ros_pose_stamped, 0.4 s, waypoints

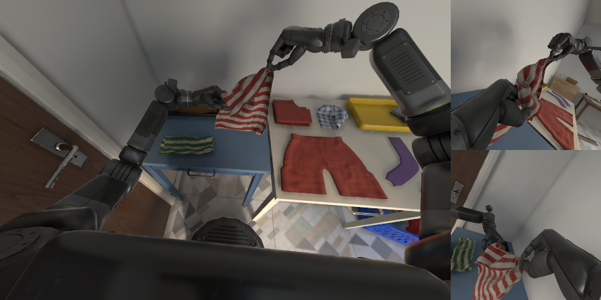R 562 -94 1126, 15 48 -86, 38 78 50, 0, tips 14 38 123, 17 52 124, 7 45 62, -11 43 55, -22 42 51. L 521 36 988, -36 -85 -39, -84 48 -25, 0, tips 15 -43 122, 17 -53 124, 7 -45 62, -10 -43 56, -22 -42 51. Base. Head 5 55. Camera 83 6 1373, 54 5 -84, 9 -100 0
right_pose: {position: {x: 0.5622, y: -0.0937, z: 1.1260}, orientation: {x: 0.207, y: 0.942, z: 0.262, w: 0.023}}
right_gripper: {position: 0.0000}
right_thumb: {thumb_x: 0.0139, thumb_y: 0.0382, thumb_z: 0.1234}
right_index: {index_x: 0.0167, index_y: 0.0522, index_z: 0.1242}
right_middle: {middle_x: 0.0067, middle_y: 0.0451, middle_z: 0.0624}
right_ring: {ring_x: -0.0105, ring_y: 0.0435, ring_z: 0.0552}
right_little: {little_x: -0.0221, little_y: 0.0418, little_z: 0.0507}
left_pose: {position: {x: 0.5210, y: 0.0360, z: 0.9880}, orientation: {x: 0.360, y: -0.751, z: 0.364, w: 0.417}}
left_gripper: {position: 0.0000}
left_thumb: {thumb_x: 0.0148, thumb_y: -0.0433, thumb_z: 0.1218}
left_index: {index_x: 0.0169, index_y: -0.0531, index_z: 0.1239}
left_middle: {middle_x: 0.0065, middle_y: -0.0451, middle_z: 0.0624}
left_ring: {ring_x: -0.0097, ring_y: -0.0430, ring_z: 0.0558}
left_little: {little_x: -0.0217, little_y: -0.0416, little_z: 0.0508}
base: {forward: 0.0000, left: 0.0000, turn_left: 0.000}
head: {pan: 0.087, tilt: 0.958}

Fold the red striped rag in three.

right_pose: {position: {x: 0.5633, y: -0.1006, z: 1.1220}, orientation: {x: 0.209, y: 0.943, z: 0.257, w: 0.043}}
right_thumb: {thumb_x: 0.0166, thumb_y: 0.0529, thumb_z: 0.1178}
right_index: {index_x: 0.0186, index_y: 0.0398, index_z: 0.1189}
right_middle: {middle_x: 0.0069, middle_y: 0.0451, middle_z: 0.0621}
right_ring: {ring_x: -0.0107, ring_y: 0.0437, ring_z: 0.0550}
right_little: {little_x: -0.0222, little_y: 0.0416, little_z: 0.0512}
left_pose: {position: {x: 0.5209, y: 0.0492, z: 1.0005}, orientation: {x: 0.331, y: -0.814, z: 0.315, w: 0.359}}
left_thumb: {thumb_x: 0.0196, thumb_y: -0.0704, thumb_z: 0.1070}
left_index: {index_x: 0.0228, index_y: -0.0241, index_z: 0.1070}
left_middle: {middle_x: 0.0064, middle_y: -0.0448, middle_z: 0.0631}
left_ring: {ring_x: -0.0102, ring_y: -0.0426, ring_z: 0.0560}
left_little: {little_x: -0.0212, little_y: -0.0411, little_z: 0.0511}
base: {forward: -0.0007, left: -0.0001, turn_left: 0.000}
